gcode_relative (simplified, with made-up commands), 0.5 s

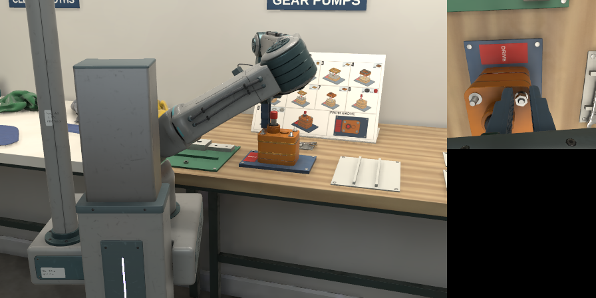R 375 -305 104, 0 0 -100, 97 -25 0, 18. Camera -1068 -212 492, 95 2 -31, 2 -100 -1

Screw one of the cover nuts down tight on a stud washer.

G91 G1 X1.1 Y-0.9 Z0.5 A0.1 B0.0 C-8.7 S0.0
